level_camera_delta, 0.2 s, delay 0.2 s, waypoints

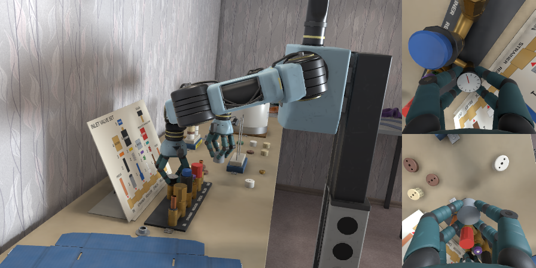R 97 426 1357, 0 100 0, 73 0 -69, 17, tips 19 -17 129, 19 16 130, -19 14 130, -19 -14 130. L -62 467 1195, 0 100 2, -95 1 -31, 18, tips 19 17 129, 19 -18 130, -19 -18 130, -19 18 130. Base. Camera 1348, 2 25 97, 100 -7 0

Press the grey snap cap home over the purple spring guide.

R499500500500502499484t498526487i503459467m504463474r504537474 L501513500501500500485t499464474i500550453m500550453r500450453 B500500500
